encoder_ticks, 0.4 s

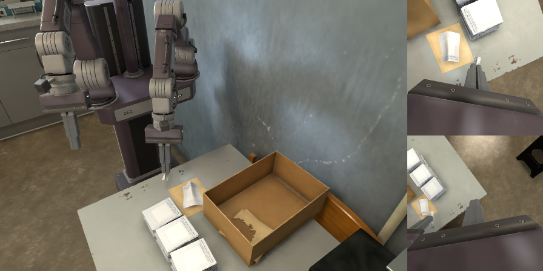R joints 24 -3 120 0 41 0, 385 -333 231, 34 -15 -93, -41 -91 0, 0. L joints -37 40 94 -1 28 1, 462 -109 78, 27 -19 -95, -59 -81 0, 2. Torso joints 557. Camera 1072 -340 726, -66 41 -63, 54 84 -1
2321,2016,3417,2048,2509,2047,0,1632,2498,3114,2039,2364,2059,2,557

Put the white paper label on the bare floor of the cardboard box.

2321,2016,3418,2048,2509,2047,0,1667,2460,3068,2042,2448,2053,1,557
